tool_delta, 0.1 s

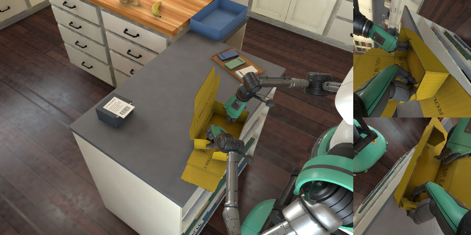R 259 970 856, 16 81 56, -61 53 -59, 17, tips 16 34 122, 24 62 124, 7 69 123, -10 44 56, -22 42 51. L 126 970 689, -52 84 18, -34 -1 -94, 0, tips 16 -41 124, 23 -54 126, 6 -52 124, -10 -43 56, -22 -42 51. Base. Camera 1871, 0 76 65, 100 0 0

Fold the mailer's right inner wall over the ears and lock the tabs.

R501499504492501500483t501519494i498488496m499490498r500499500l501500501 L501499500500500500500t499500500i499499500m500499500r500501500l500500500 B500500500
